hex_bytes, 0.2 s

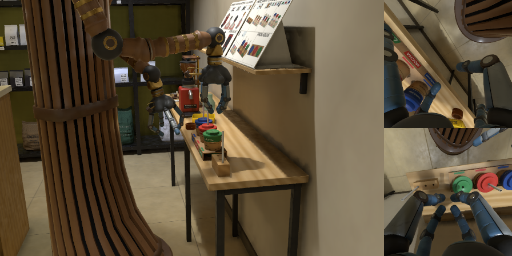R 87 351 1521, 0 100 1, 68 -1 73, 26, tips 0 -23 179, 22 0 179, 0 23 179, -23 0 179. L -114 510 1747, 27 96 -3, -91 24 -34, 60, tips 0 40 171, 146 0 157, 0 -39 171, -143 0 160. Base. Camera 578, 0 27 96, 100 2 0

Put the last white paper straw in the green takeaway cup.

63D68780F805812879DE0800800800800800800800800800800800800800800800800800800B1D800800800800800800800800800800800800800800800
